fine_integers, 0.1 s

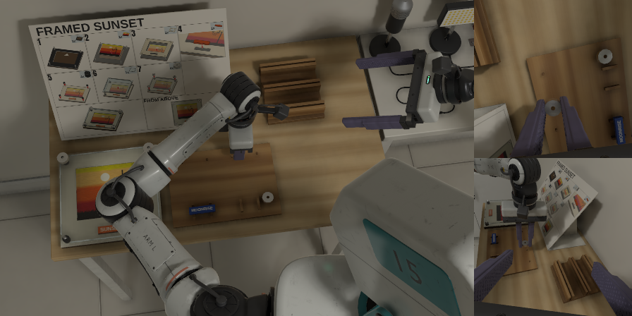R 531 -1 1066, 19 82 -54, 98 -22 0, 128. L 481 234 869, -2 1 -100, -99 -11 2, 24. Base. Camera -64 210 2131, 38 2 -92, 5 -100 0
53091,-122,106588,-18234,-14579,-9927,12758,48141,23441,86895,23379,-20908,-403,2392,0,0,0

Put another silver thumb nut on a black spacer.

53064,-130,106598,-18239,-14580,-9930,12758,45632,27213,89191,25865,-17317,-1250,1928,-6,-1,0
